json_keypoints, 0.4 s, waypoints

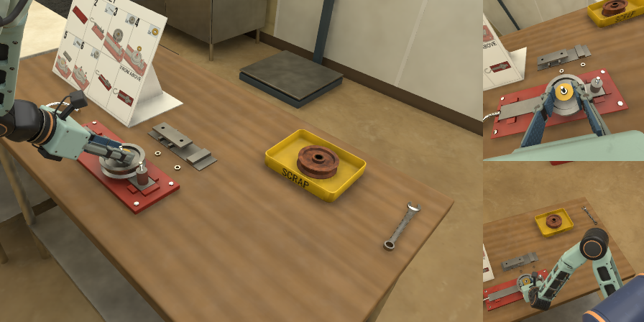R 459 265 68, 74 1 -67, 0 -100 -1, 40. Base. Camera 129 -385 619, 58 51 -63, 69 -72 6
{"arm": {"points": [369.9, 263.6, 148.3, 458.5, 295.2, 68.0, 458.8, 235.0, 67.2]}, "base": [0.0, 0.0, 0.000]}

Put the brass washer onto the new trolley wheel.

{"arm": {"points": [369.6, 263.5, 148.1, 457.5, 302.5, 67.1, 457.8, 227.2, 66.2]}}
